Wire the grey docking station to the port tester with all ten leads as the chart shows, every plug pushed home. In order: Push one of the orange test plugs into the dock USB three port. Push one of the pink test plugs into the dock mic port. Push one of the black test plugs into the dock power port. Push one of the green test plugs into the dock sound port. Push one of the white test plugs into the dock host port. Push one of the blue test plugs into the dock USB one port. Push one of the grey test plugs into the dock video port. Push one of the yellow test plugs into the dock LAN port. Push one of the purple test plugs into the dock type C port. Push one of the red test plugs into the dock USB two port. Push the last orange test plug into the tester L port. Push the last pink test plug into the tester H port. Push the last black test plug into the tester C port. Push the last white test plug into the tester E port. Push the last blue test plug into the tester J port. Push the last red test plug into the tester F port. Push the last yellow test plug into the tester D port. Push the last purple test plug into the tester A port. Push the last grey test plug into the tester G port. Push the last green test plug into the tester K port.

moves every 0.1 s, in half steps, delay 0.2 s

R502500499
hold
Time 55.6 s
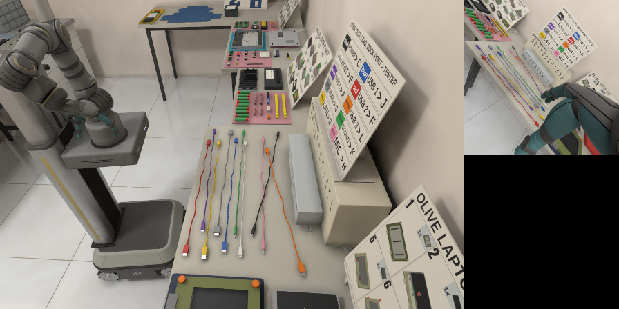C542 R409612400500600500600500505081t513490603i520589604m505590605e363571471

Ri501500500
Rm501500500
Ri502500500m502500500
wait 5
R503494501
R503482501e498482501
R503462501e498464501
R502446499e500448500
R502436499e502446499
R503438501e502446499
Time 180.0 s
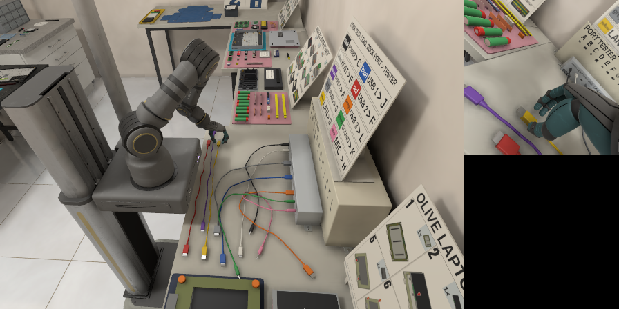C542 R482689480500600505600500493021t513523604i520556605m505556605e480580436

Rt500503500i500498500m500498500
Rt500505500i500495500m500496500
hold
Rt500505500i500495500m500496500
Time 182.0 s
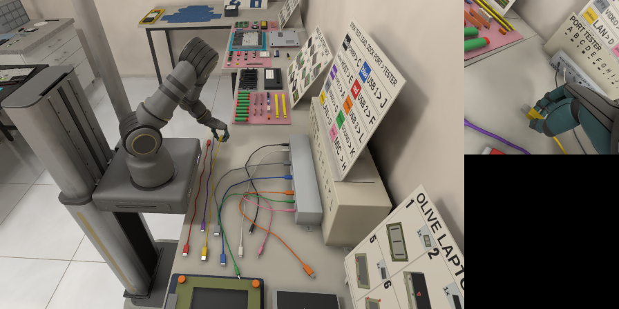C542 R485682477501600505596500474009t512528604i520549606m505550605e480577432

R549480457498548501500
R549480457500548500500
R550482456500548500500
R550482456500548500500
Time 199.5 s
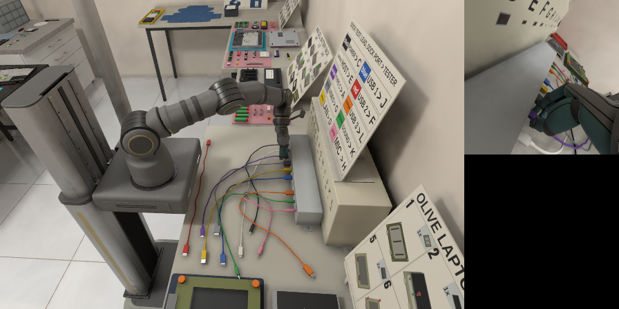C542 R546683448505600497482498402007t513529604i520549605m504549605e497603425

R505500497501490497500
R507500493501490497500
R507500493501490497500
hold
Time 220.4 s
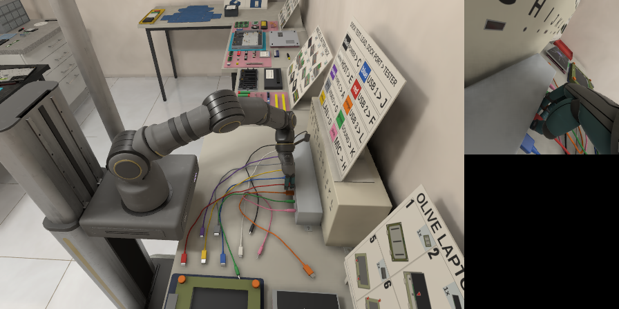C542 R546683412505600497492497400010t511527604i518550605m502549605e496595393

R496500498
hold
hold
R504500500500506496500
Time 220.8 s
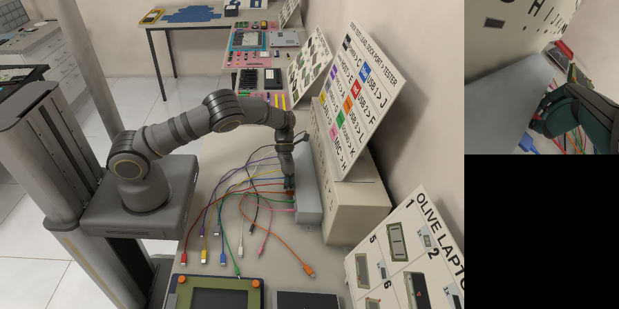C542 R545683412505600497492498400010t513527604i519550605m502548604e496594393

R510500501500512493500
R514500500t504527488
R516500499i499485494
R516500499
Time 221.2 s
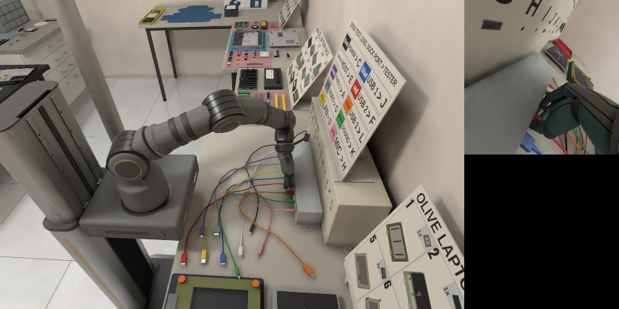C542 R546683412508600497488498401010t512527604i518550605m502549604e496595393

R513500499
R506500498501494502500t508526489
R501498497500490504500t507520493i498489496m503488494
R501498497500490504500t502507499i499496499m501496499
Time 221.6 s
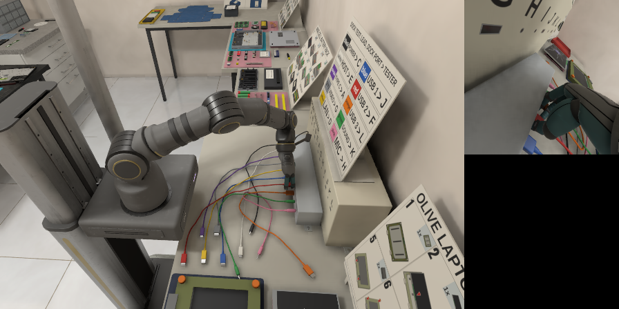C542 R546683412507600497487498401010t509527604i521550605m502550605e496595394

Rt499500500i500501500m499501500
Rt499499499i500502500
Rt500499499i500502500m499502500
Rt500499500i500503500m499502500
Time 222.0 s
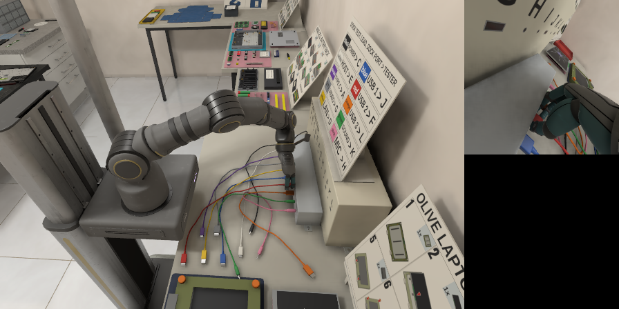C542 R546683412506600497491497400013t509525604i520551605m502551605e496595393

Rt501496500i500506500m500505500
Rt502497501i500507500m501506500
Rt503498500i500507500m503507500
Rm504506500
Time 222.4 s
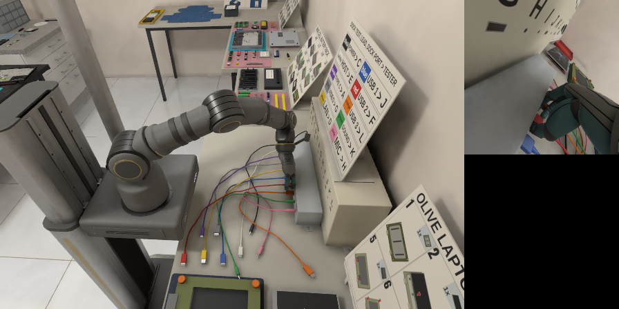C542 R546683412506600497492497400019t509523604i520554605m501554605e496595393

Rt502500500
Rm503503500
Rm503503501
Rm502502501
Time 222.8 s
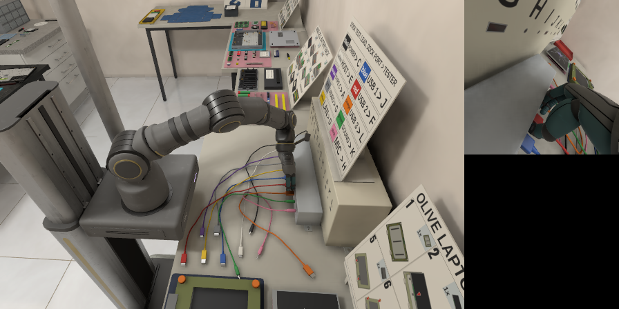C542 R546683412506600497492497400025t512521604i520559605m505559604e496595393

hold
Ri501500500
R498496497m500501501
R492478498501496502500i500499500
R480456499501492502500m500501501
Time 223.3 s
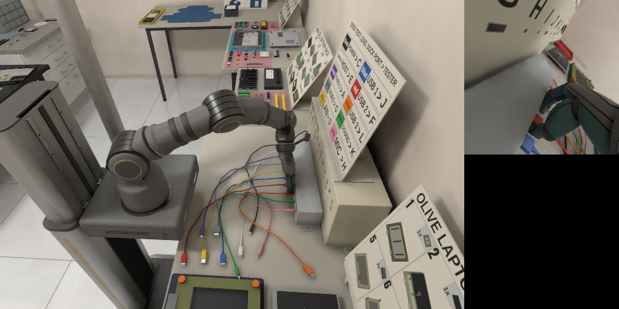C542 R546683412506600497492497400025t512521604i520559605m507559605e496594393

R469450501501478502500i500499500m499499500
R461456499501466502500i500499500m498497500
R458468494501456502500
R460472485499454503500
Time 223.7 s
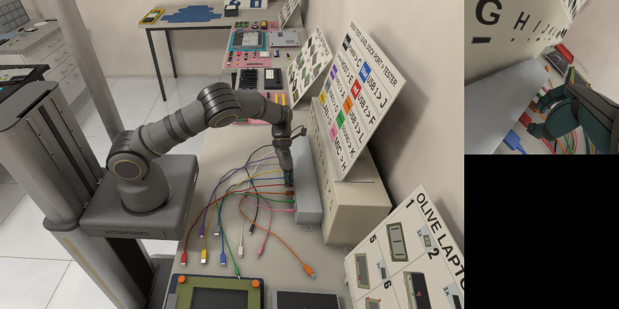C542 R542676412505600498499498400025t512521604i520558605m507559606e494589391

R469480474499454503500
R485486465499452503500
R499494451499452503500
R508496438498452504500
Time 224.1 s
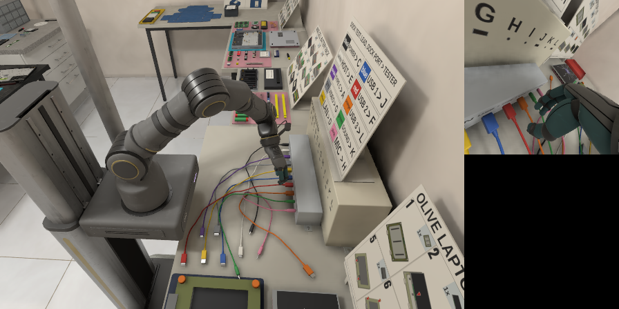C542 R536672409505600499530498405023t512521604i520557605m505557605e486576385

R512498430498454504500
R513498428498452501500
R513500428498452501500
R513500428498452501500e466474458
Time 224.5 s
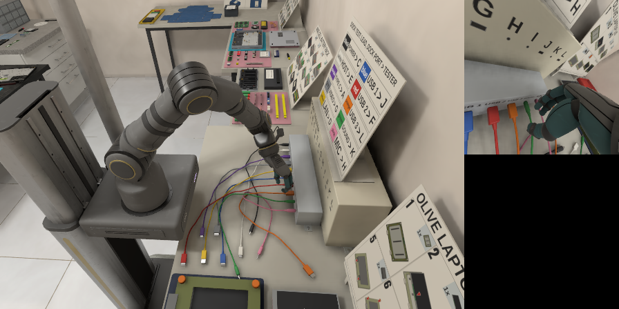C542 R537671399503600499553498415023t512521604i520557605m505557605e482571380

R513500428499454503500
R514498429499454503500
R514498429498452501500
R513498428498452501500
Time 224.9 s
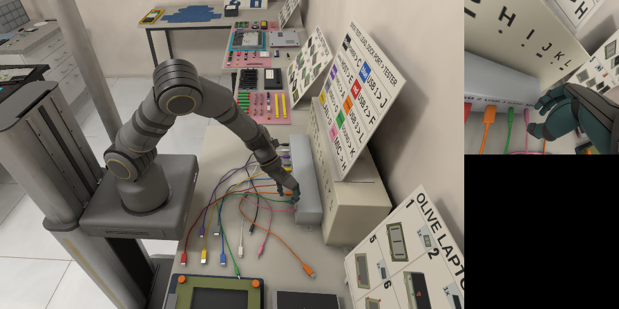C542 R540672387502600499575498433023t512521604i520557605m505557605e476567373

R513500428498452501500
R513500428499452503500
R514500429499452503500
R512500430498452501500
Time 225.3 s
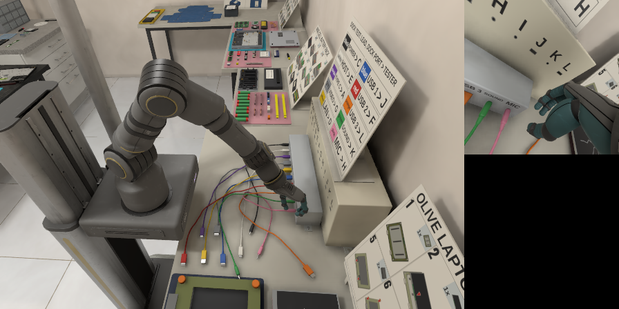C542 R542672373501600499592498461023t512521604i520557605m505557605e470564367

R511500436498454501500
R509502444498454501500
R509504451499454503500
R509506454499452503500
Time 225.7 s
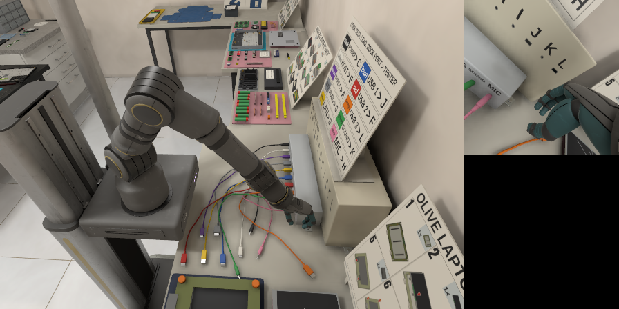C542 R544672363501600498599499485023t512521604i520557605m505557605e468564361

R512514448498452501500
R514520436499452498500
R512528433499452498500
R511530436499452498500
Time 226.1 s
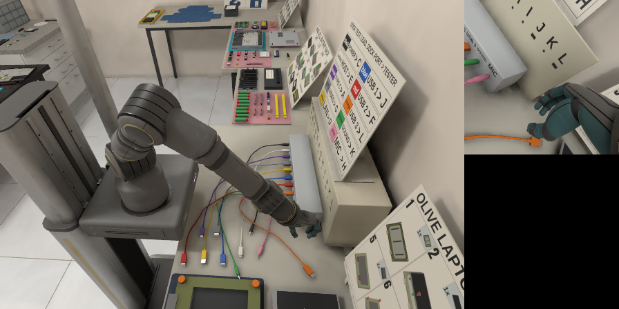C542 R546673355500600497599500514023t512521604i520557605m505557605e467568353

R509532447497454499500e512550456
R509530454497456499500
R505522471497470499500
R502510485500484500500
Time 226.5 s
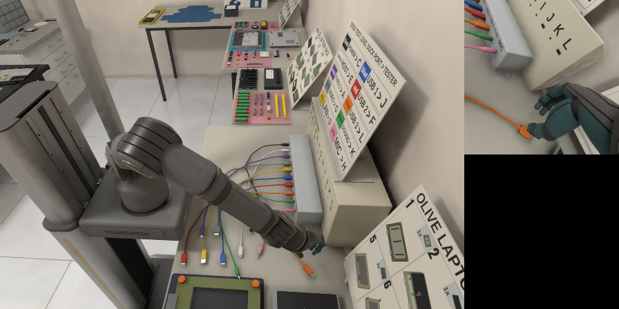C542 R548678344502600496591500541023t512521604i520557605m505557605e467577341

hold
hold
hold
hold
